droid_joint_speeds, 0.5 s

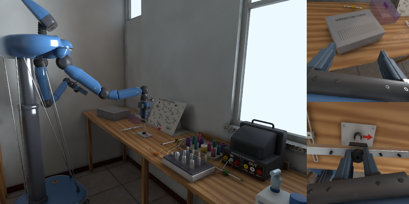R joints 40 44 57 0 -101 139, 538 -598 162, 0 0 -100, 2 -100 0, 25. L joints 21 -2 132 42 -91 141, 503 215 284, 67 -46 -57, -57 -82 0, 94. Torso joints 736. Base. Camera -625 -1665 578, 76 63 -18, 64 -77 1

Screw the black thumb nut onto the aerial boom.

[0.00, 0.00, 0.00, 0.01, 0.00, 0.40, 0.62, 0.00, 0.00, 0.00, 0.00, 0.00, 0.00, 0.00, 0.000, 0.000, 0.000, 0.000]
